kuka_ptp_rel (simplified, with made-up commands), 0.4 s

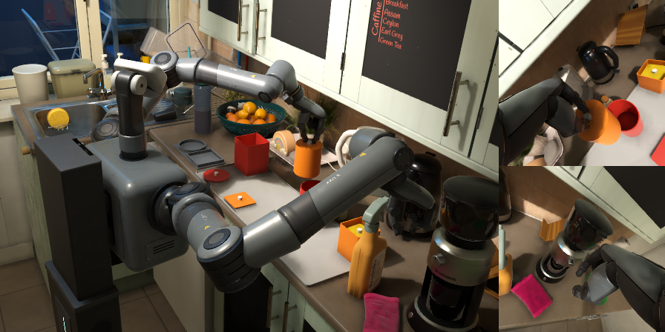R joints 102 132 -80 99 -89 82 -158, 402 -551 1215, 0 0 -100, 82 -57 0, 8, tips 17 29 123, 25 63 125, 6 44 75, -13 41 66. L joints 114 52 -88 97 93 -60 47, 619 -27 1176, 0 0 -100, -89 46 0, 1, tips 14 -32 123, 24 -55 125, 6 -45 63, -14 -42 57. Torso joints 634. Base. Camera -444 -1088 1826, 55 70 -45, 80 -60 4

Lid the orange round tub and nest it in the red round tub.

R: PTP_REL {A1 -0.02, A2 0.07, A3 -0.08, A4 0.14, A5 -0.01, A6 -0.11, A7 0.06}
R: GRIP(7.6)
L: PTP_REL {A1 1.14, A2 -6.08, A3 0.18, A4 -2.89, A5 -1.10, A6 -0.54, A7 3.77}
L: GRIP(0.0)
SET_torso({t1 0.9})
